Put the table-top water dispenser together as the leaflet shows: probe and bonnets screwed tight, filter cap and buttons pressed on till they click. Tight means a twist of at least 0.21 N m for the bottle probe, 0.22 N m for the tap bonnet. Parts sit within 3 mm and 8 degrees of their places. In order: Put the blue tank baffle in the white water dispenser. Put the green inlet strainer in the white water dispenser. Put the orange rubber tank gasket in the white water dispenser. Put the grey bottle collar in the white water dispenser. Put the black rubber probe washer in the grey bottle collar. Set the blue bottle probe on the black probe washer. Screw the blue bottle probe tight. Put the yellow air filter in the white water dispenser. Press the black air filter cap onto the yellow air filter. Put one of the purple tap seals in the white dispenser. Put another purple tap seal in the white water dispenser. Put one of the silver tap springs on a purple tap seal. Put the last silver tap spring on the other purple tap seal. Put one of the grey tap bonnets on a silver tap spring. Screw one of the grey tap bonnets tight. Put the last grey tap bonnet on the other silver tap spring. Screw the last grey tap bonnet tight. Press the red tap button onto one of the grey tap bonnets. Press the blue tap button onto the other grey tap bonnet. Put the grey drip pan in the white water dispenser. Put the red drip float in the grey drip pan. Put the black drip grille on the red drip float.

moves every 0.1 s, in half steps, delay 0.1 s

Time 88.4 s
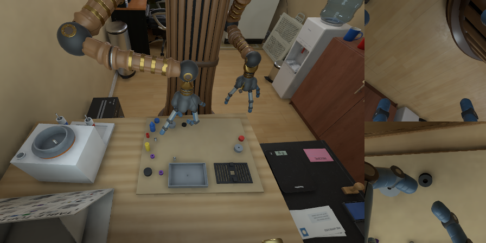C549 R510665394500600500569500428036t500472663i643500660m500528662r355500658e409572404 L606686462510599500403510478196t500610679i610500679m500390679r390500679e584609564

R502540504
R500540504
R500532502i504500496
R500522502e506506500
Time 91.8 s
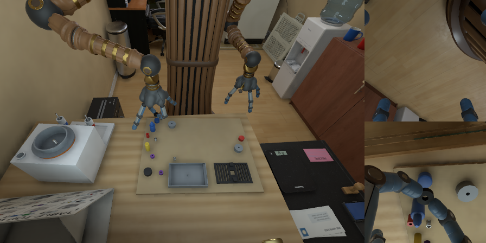C549 R473663399501600500569499428019t500481662i626500673m500520663r369500670e378559426 L606686462511599500403510478196t500610679i610500679m500390679r390500679e584609564

hold
R502508502
R502520502t500507495i508500495m500488492r497500498
R502528502t500514490m500479484
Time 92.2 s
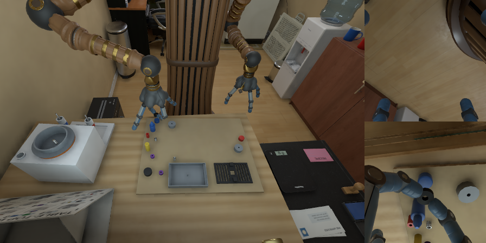C549 R473664399500600500569500428019t500481662i626500673m500520663r369500670e379560426 L606686462511599500403510478196t500610679i610500679m500390679r390500679e584609564

R504530502t500519485i506500496m500472476r499500499
R504528502i502500499r502500501
R500522502t500514489m500478483
R500510502t500505497m500492495r499500500
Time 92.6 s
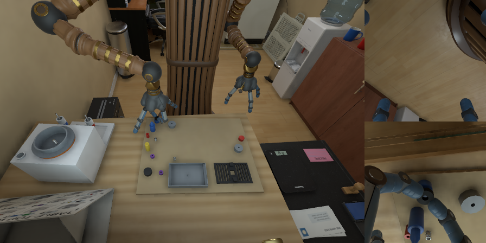C549 R474671399500600500569500428017t500482662i631500670m500519662r368500669e380564426 L606686462511599500403510478196t500610679i610500679m500390679r390500679e584609564

Rt500499500m500500501
Rt500498500m500501500r498500499
Rt500497500m500502500
Rt500497500m500502499
